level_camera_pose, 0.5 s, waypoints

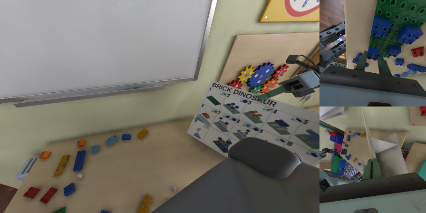R 400 243 339, -72 68 10, 56 49 67, 3. L -389 509 -37, 48 85 22, -42 0 91, 30. Base. Camera 563, 0 65 76, 100 0 0
R600561335428568510556549567003 L403627241548585522458500591030 B500500500

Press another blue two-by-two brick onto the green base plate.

R600561335427568510556550566000 L403629240548585522457500590000
